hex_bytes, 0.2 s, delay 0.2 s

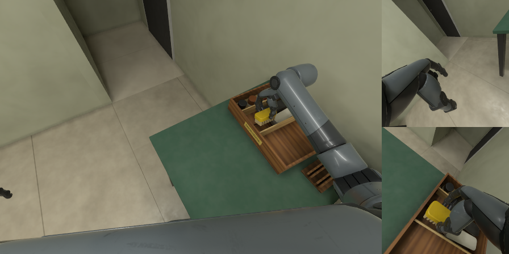R 315 618 454, 16 94 -30, -42 34 84, 41, tips 17 16 124, 26 74 125, 6 74 124, -13 42 57. L -524 536 61, -1 100 0, 17 0 -98, 46, tips 16 -4 123, 27 -88 125, 6 -44 75, -13 -40 66. Base. Head -6 58. Camera 744, 0 85 53, 100 0 0

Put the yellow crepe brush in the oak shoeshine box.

8018438B3800800800BB480080080080080080080080080080080080080080080080080080086F800800800800800800800800800800800800800800800800800
